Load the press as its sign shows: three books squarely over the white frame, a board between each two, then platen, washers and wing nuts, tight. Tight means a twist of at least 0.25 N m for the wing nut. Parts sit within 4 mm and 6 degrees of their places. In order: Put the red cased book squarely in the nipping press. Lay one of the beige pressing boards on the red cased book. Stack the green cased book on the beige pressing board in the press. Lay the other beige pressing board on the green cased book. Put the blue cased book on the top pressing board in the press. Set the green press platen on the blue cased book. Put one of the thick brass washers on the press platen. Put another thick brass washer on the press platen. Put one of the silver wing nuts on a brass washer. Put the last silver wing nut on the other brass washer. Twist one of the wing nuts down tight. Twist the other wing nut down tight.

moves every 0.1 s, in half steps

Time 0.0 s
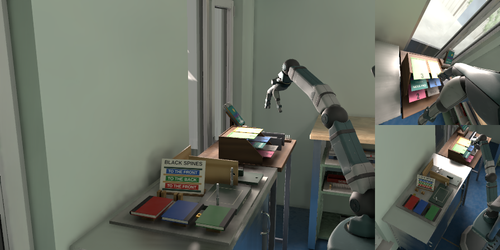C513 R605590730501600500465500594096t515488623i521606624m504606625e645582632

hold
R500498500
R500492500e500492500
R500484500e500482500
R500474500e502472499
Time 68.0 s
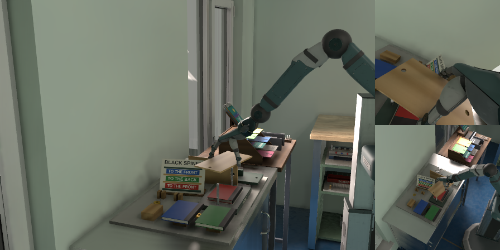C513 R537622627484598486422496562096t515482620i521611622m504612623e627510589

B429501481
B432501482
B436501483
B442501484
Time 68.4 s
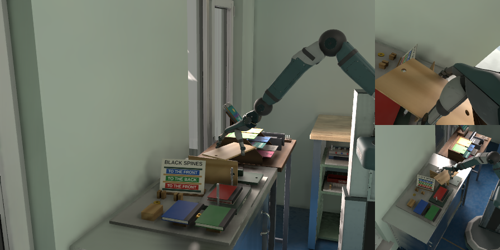C513 R546622661483598487425496566096t515482620i521611622m504612623e634510620

B449501486
B456501489
B465501492
Rt498516504i499483505m501490502 B474500495
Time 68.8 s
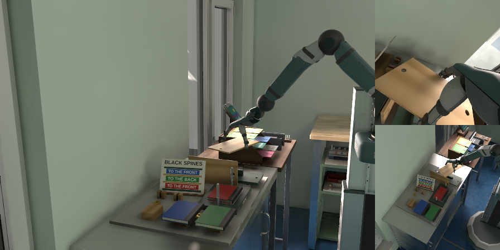C513 R552622682483598488427496569096t515482620i521611622m504612623e639510640

B484500497
hold
hold
hold
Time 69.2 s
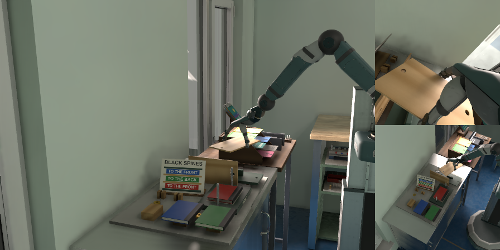C513 R553622685483598488427496569096t514482620i521611622m504611623e641510644

Rt500517504
hold
hold
hold
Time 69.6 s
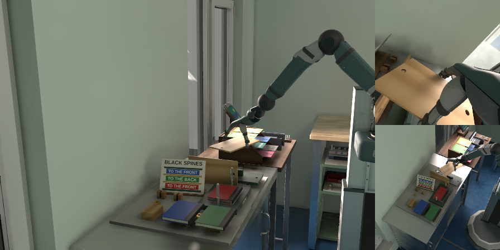C513 R553622685483598488428496569096t514482620i521611622m504612623e641510644

hold
Rt501518504m501487502
Rt501513503i500491502m499492501
Rt501489499i501503499m499495500
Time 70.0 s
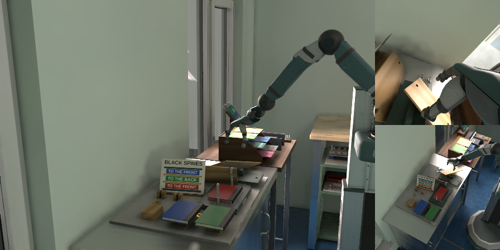C513 R553621685483598488428496569079t515502625i520592627m505598626e641510644

Rt500488499i501501499m499495500
Rt500489498m500496499
Rt500504500i500501499m500501500
Rt500495498i500517495m500517497
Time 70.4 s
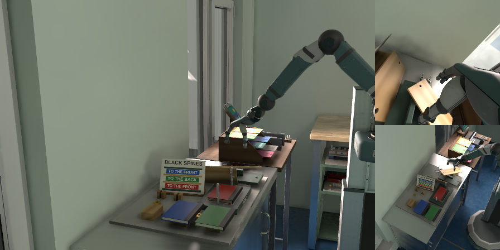C513 R553621685483598488428496569088t515493624i521595626m504596625e641510644

Rt500486493i500524490m500521494
Rt499482492m500519493
Rt498488493m500511494
Rt499495497
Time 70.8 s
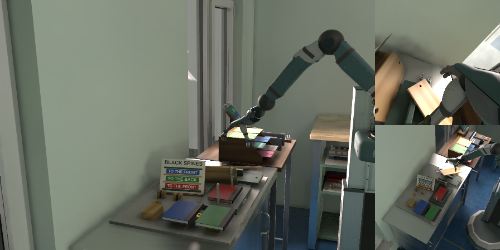C513 R553621685483598488428496569096t514475616i521618616m504618618e641510644

Rt501498499
hold
hold
R498500490503494497500t500503502i500494505m500493505
R493500481507486494500t500513507i500489507m500489507
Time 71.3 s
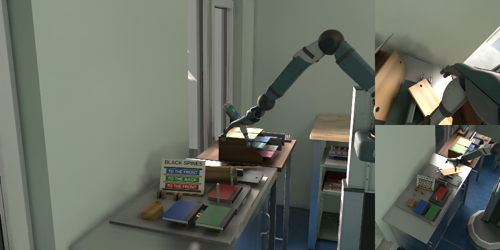C513 R553622684484598489425496567096t515476617i521617618m504616619e640510644

R488498468510478491500i500488507m500488507
R486498458512472489500i500486506m500488504
R484500450514468489500t500513503i500488503m500488502
R484500448514466489500t500512502i500490502m500489501
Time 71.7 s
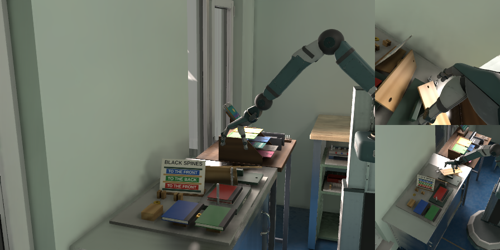C513 R551622676493600495413497550094t515491624i521600625m504601625e639509641

R484500448514466489500i500489500m500487500
R484500448516466488500t500502500i500487500m500488500
R483500446516466490500i500488500m500488500
R483500446514466490500t500507500i500487500m500488500
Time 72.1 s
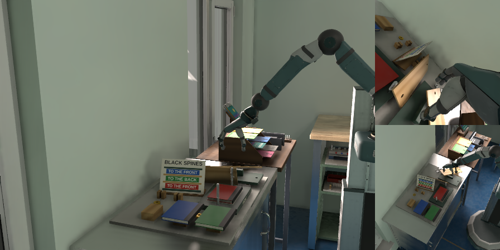C513 R548622666501600506404499527074t515497624i521586625m504587625e637510637

R483500446514466490500t500512500i500487500m500488500
R484500448516464490500t500512500i500488500m500488500
R486500448516464490500t500511500i500495500m500495500
R486498448514466490500t500511500i500496500m500495500
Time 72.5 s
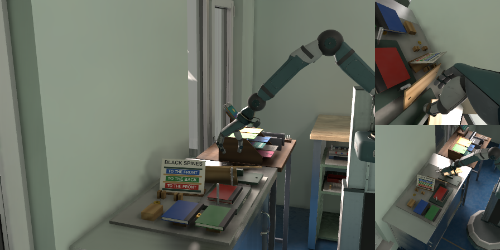C513 R545621656505598518400505502049t515511624i521574625m504575625e636510632

R486500448514466490500t500511500m500497500
R485500446515464492500t500502500i500499500m500499500
R485502446515464492500t500504500i500495500m500497500
R486500448515464492500t500504500i500499500m500499500
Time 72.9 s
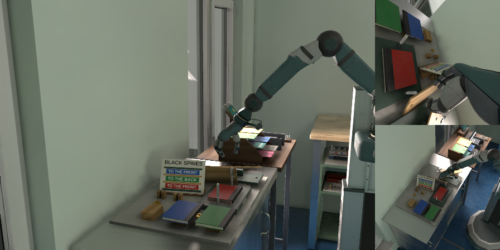C513 R542621646505595530403512478039t515517624i521571625m504572625e634511628

R488500447515464492500
R488500447515464492500t500504500i500499500m500499500
R488502447515466494500t501510498i500494499m500496499
R488502447515464494500t500501500i500501500m499500500
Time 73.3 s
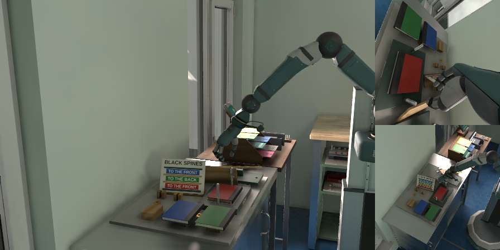C513 R539622636500591541412520456028t516525624i521567625m504569625e632512624

R486500450515464494500m500501500
R488500449515464494500
R488502447513464495500
R488502447513464495500
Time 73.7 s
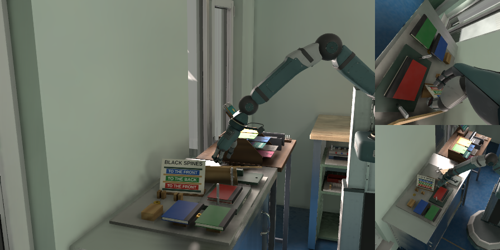C513 R536622626492587549428529438034t515522624i521571625m504571625e630513619

R488500449513464495500
R488500449513464495500
R490502449513464495500
R490502449514464497500
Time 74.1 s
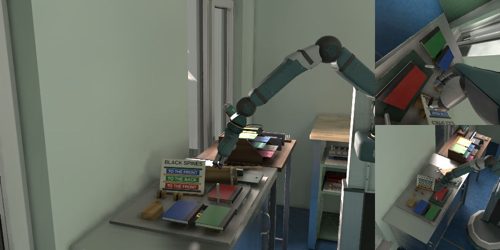C513 R533622616482582555447538425034t515522624i521571625m504571625e628515615

R488500449514464497500
R488500449514464497500
R490500449514462497500
R490502449514462497500
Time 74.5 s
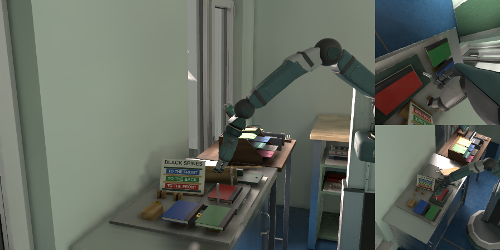C513 R531621606469577556469548418034t515522624i521571625m504571625e626517610

R491500453514466497500
R490500457512470497500
R492500467508476498500
R494500477506482499500
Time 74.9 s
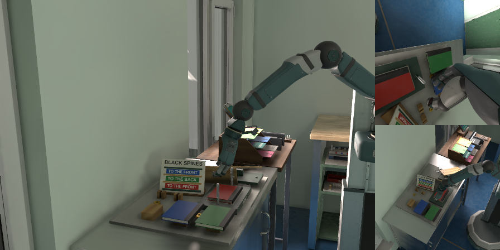C513 R528622599459573554487554417034t515522624i521571625m504571625e625520606

R497500488
hold
hold
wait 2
B496500498
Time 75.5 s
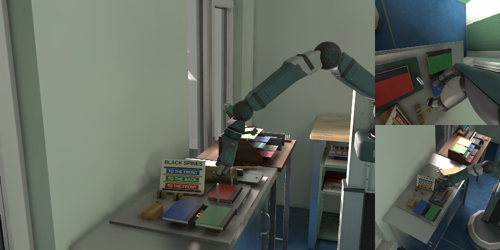C513 R528622598458573554489555417034t515522624i521571625m504571625e625520605

B485500493
B469500486
B454501479
B444501474
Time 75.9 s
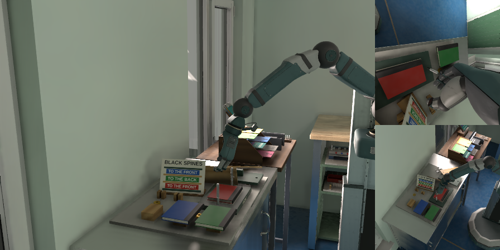C513 R531622618460573556485555418034t515522624i521571625m504571625e627520618

B441502473
B444501475
B453501479
B466501486
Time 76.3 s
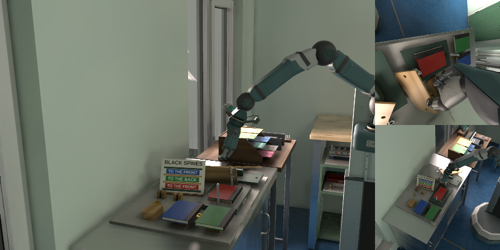C513 R538621650464573558479554419034t515522624i521571625m504571625e634520644

B482500491
R498502494
hold
hold
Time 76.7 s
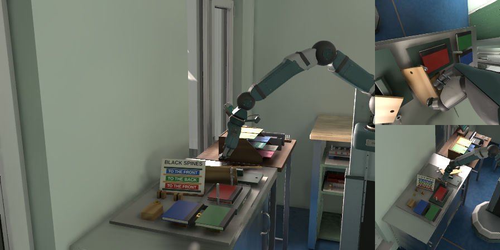C513 R538622653465573559479555419034t515522624i521571625m504571625e635520649

hold
hold
hold
hold
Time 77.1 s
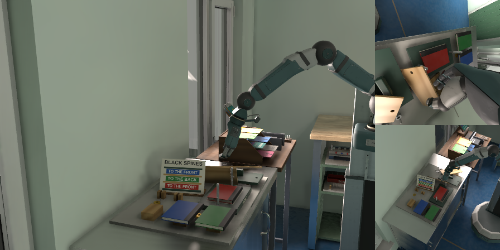C513 R539622653465573559479555419034t515522624i521571625m504571625e635520649

hold
hold
R489512498
R476524494
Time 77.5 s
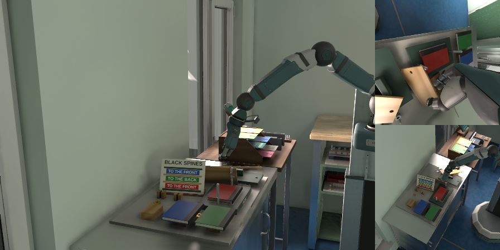C513 R537623653465573558479555419034t515522624i521571625m504571625e635521649

R464538490500498500500
R460542489
R462546490500498500500
R470546494
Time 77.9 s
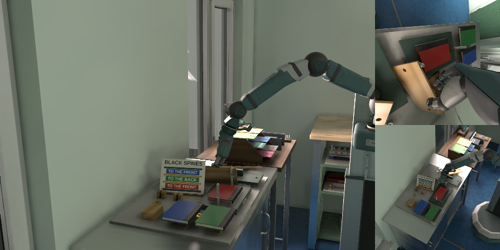C513 R529632651465573558480555419034t515522624i521571625m504571625e628531648

R483544500
R494538507500500500500
R501528508
R502520506
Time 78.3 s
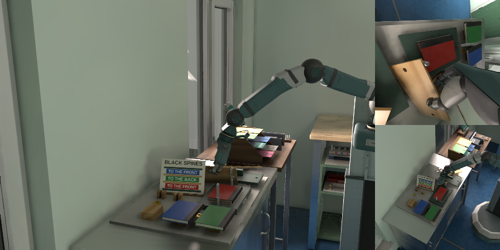C513 R528639652465573558480555419034t515522624i521571625m504571625e625538649

R501510502
hold
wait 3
Rt500505500i500496500m500495500
hold
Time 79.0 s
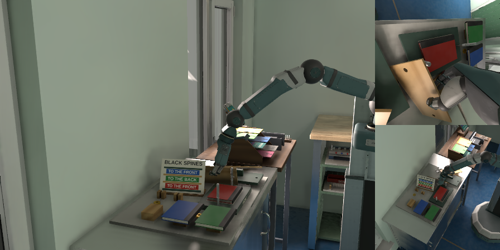C513 R528640652465573558480555419030t515524624i521570625m504569625e625538649

Rt500505500i500495500
Rt500505500i500495500m500495500
Rt500504500i500495500m500495500
Rt500504500i500495500
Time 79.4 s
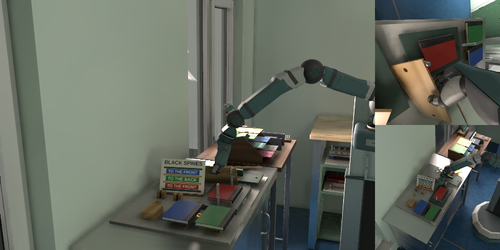C513 R528640652465573558480555419019t515530624i521564625m504563625e625538649

Rt500504500i500495500m500495500
Rt500504500i500495500m500495500
Rt500504500i500495500m500495500
Rt500505500i500495500m500495500
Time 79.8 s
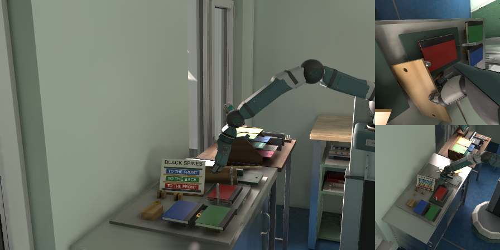C513 R528640652465573558480555419009t516534624i521558625m504558625e625538649

Rt499505500i500495500m500495500
Rt499505500i500495500m500495500
Rt499500500i500494500m500495500
Rt501505498i500497499m500498499
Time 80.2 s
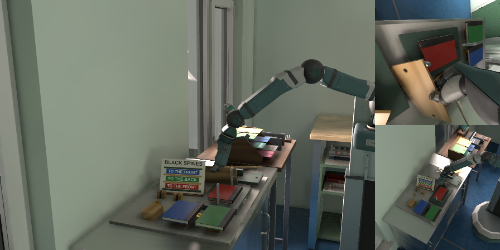C513 R528640652465573558480555419003t515535625i521554626m504554626e625538649

Rt502514495i499493496m500497497
Rt503523491i499490494m500495496
R500496500t502522491i499488494
R500488500m501493497
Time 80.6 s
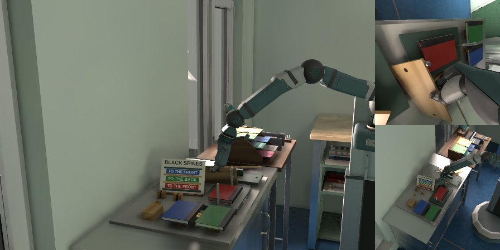C513 R528640652465573558480555419001t515538624i521554625m504554625e625538649

R499482498t502520492
R498480494
R497478492
R497470491500498500500
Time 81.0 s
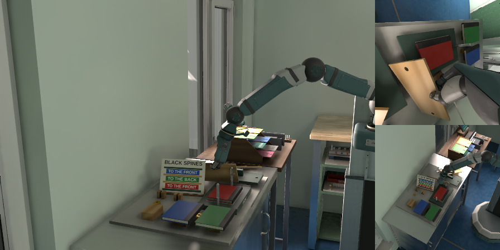C513 R528635651465573558480555419001t515538624i521554625m505554625e625537648

R497454492
R499434498
R501420502
R501416502
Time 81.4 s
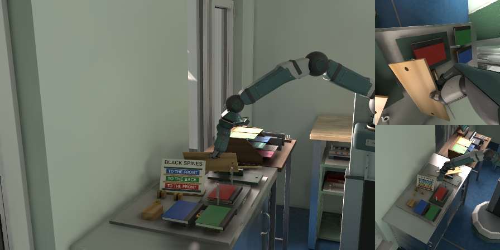C513 R528622650464573558481555419001t515538624i521554625m505554625e628531648

R500424500
R500442500
R501464502
hold
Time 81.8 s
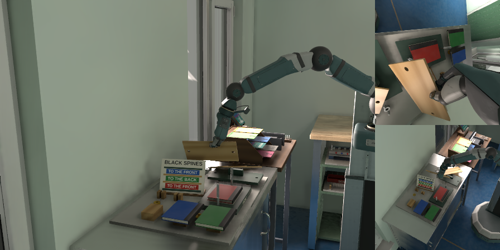C513 R528611650464573558481555419001t515538624i521554625m505554625e632526648

hold
hold
hold
hold
R500478500
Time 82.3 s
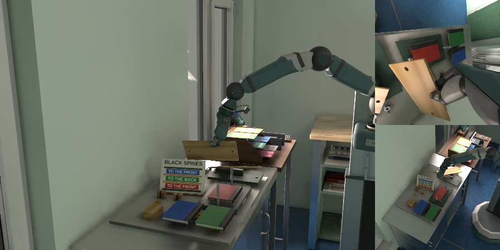C513 R527611650464573558481555419001t515538624i521554625m505554625e632526648

R500452500
R503424501498506501500
R505414502494514502500
R506432504490524502500
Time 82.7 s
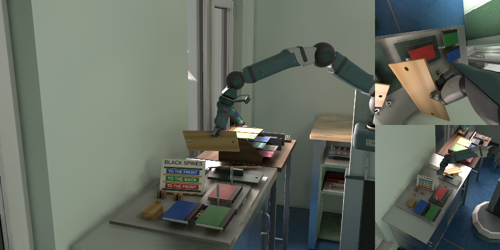C513 R528598650466574558477553419001t515538624i521554625m505554625e635521649

R506460504486532503500
R507484506484536502500m500492496
R508492505484538502500
R508496505484536504500
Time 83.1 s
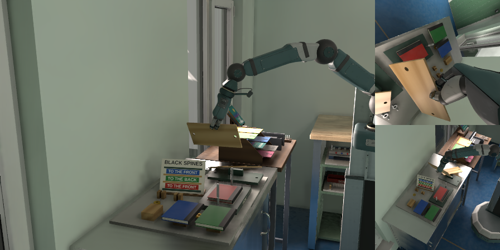C513 R530593651479580556456544422001t515538624i521554625m505554625e637519649

R508496504484536504500
R508496504484536504500
R508494505482536504500
R509494507482536504500
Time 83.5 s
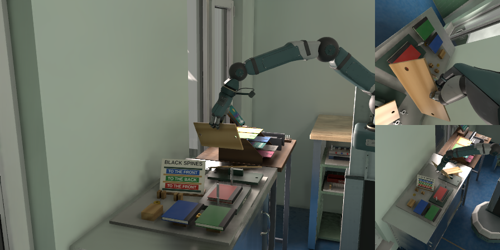C513 R532593652491586550436534431001t515538624i521554625m505554625e639516650

R509496507482536502500
R508496505482534502500
R508496505482534504500
R509496507482534504500
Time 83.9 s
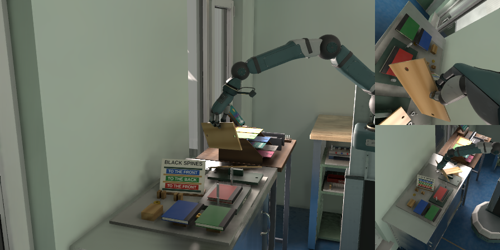C513 R534592652500592540420524446001t515538624i521554625m505554625e641514652

R511496507482536502500
R509494507482536502500
R509496507482534502500
R509496507482534504500
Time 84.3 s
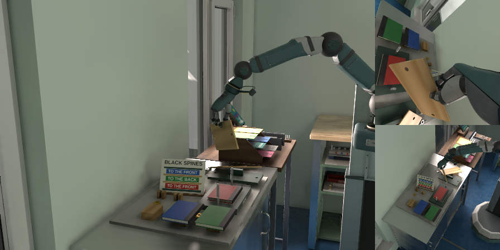C513 R536592653507596527408516465001t515538624i521554625m505554625e643512653

R511496507481534505500
R511494507481534505500
R511496507480534503500
R509496507480534503500
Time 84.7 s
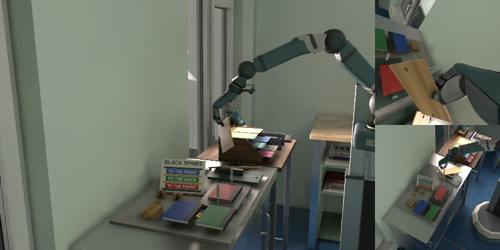C513 R538591654508599511401510487001t515538624i521554625m505554625e646509654

R512498509481534505500
R512496509481534505500
R512496509481534505500
R511496507480534503500
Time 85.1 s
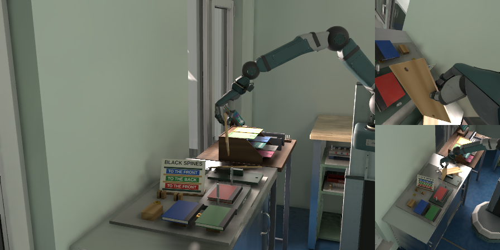C513 R540591655506600495401506510001t515538624i521554625m505554625e649506655

R511496507480534503500
R514498508479534506500
R514498508479534506500
R514496508479532506500
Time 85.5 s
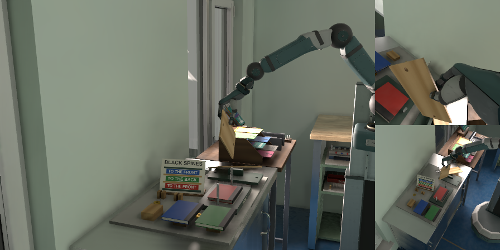C513 R543590656499598479406506533001t515538624i521554625m505554625e653504656

R513498506479532506500
R514498508478532504500
R514498508478532504500
R514498508479532506500
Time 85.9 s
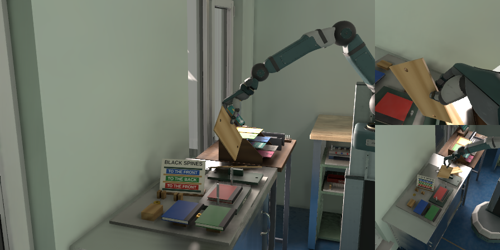C513 R545590656490593466416510553000t515538624i521554625m505554625e656501656

R513498506477532506500
R515498505477532506500
R515498505476532505500
R515498505476532505500t503519493m500492496
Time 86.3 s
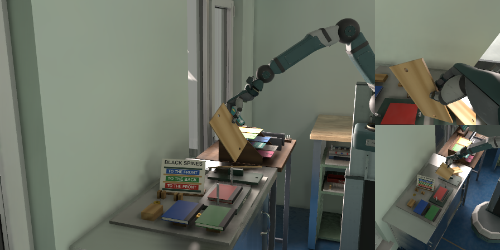C513 R547589657476586455429517569000t515538624i521554625m505554625e660499656

R515500505477530506500
R513498506477530506500
R515500505477530506500
R515500505474532505500
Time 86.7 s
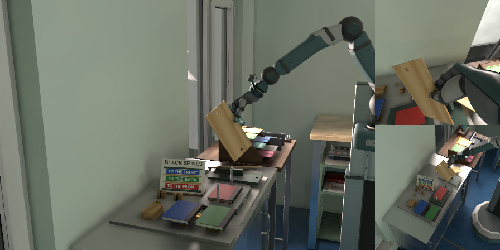C513 R549589658462576448445526579000t516538624i521554625m505553625e663497656

R514500503475530507500
R514500503475530507500
R514500503475530507500
R514498503474530505500
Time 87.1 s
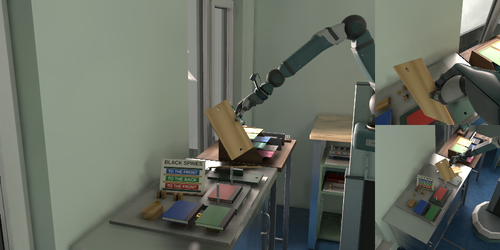C513 R552588659447564445461539584000t516538624i521554625m505553624e666496656

R514500503474530505500
R516500503474528505500
R516500503475528507500
R513498502473528508500
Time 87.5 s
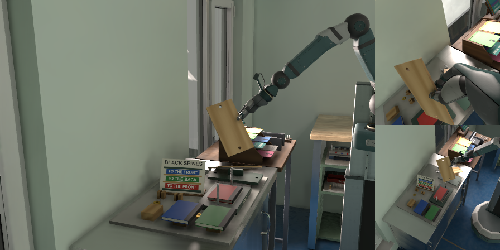C513 R554588659433552447477553581000t516538624i521554625m505553624e669495656

R513500502473528508500t501520492m500494497
R513500502472528506500
R513500502472528506500
R513500502472528506500
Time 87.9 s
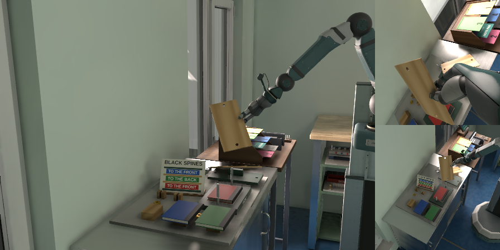C513 R556587660420538453489568573000t516538624i521554625m504553624e671494656

R513500502472528506500
R513500502470526507500
R513500500471526508500
R515500499471526508500
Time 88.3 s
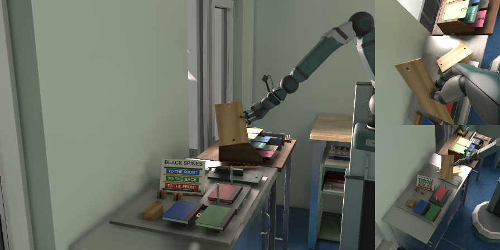C513 R559587661411525463499581559000t516538624i521554625m504553624e673493655

R515498499470526507500
R513498500470526505500
R513500500470526507500
R513504500470524507500
